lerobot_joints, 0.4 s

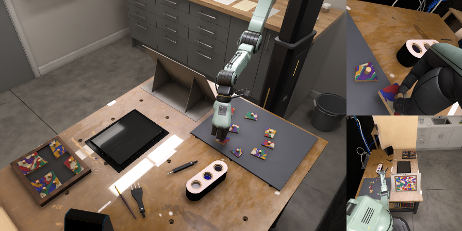R joints -110 46 49 11 -60 -18, -231 714 73, 0 0 -100, -58 82 0, 1, tips 20 40 148, 22 68 150, 8 53 86, -13 49 77. Torso joints 705. Base. Camera -715 1456 1027, 53 -49 -69, -67 -74 0
{"j1.pos": -109.8, "j2.pos": 46.3, "j3.pos": 49.4, "j4.pos": 10.7, "j5.pos": -59.9, "j6.pos": -17.7, "grip.pos": 1, "thumb_x.pos": 19.5, "thumb_y.pos": 40.0, "thumb_z.pos": 148.5, "index_x.pos": 21.6, "index_y.pos": 68.2, "index_z.pos": 150.3, "middle_x.pos": 8.2, "middle_y.pos": 52.8, "middle_z.pos": 86.4, "ring_x.pos": -13.1, "ring_y.pos": 48.8, "ring_z.pos": 76.7, "t1.pos": 705.0, "forward.pos": 0.0, "left.pos": 0.0, "turn_left.pos": 0.0}

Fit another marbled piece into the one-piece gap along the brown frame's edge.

{"j1.pos": -109.2, "j2.pos": 46.5, "j3.pos": 50.1, "j4.pos": 10.3, "j5.pos": -60.9, "j6.pos": -17.0, "grip.pos": 0, "thumb_x.pos": 19.7, "thumb_y.pos": 41.1, "thumb_z.pos": 148.6, "index_x.pos": 21.5, "index_y.pos": 67.0, "index_z.pos": 150.5, "middle_x.pos": 8.2, "middle_y.pos": 52.8, "middle_z.pos": 86.2, "ring_x.pos": -13.2, "ring_y.pos": 48.8, "ring_z.pos": 76.5, "t1.pos": 705.0, "forward.pos": 0.1, "left.pos": 0.0, "turn_left.pos": 0.0}
